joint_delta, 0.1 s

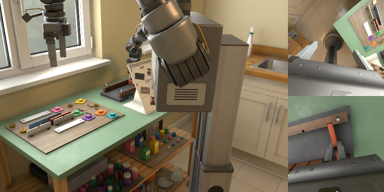R joints 58 81 -120 40 -37 38 -69, 203 -855 51, 0 -1 -100, -65 -76 0, 11. L joints 150 -3 -135 104 -29 49 -161, 456 35 452, 0 0 -100, 0 -100 0, 110. Torso joints 869. Base. Camera 195 936 693, -3 -92 -38, -100 2 2

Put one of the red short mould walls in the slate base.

R495498500497504503503515 L500499500499500501500500 B500500500
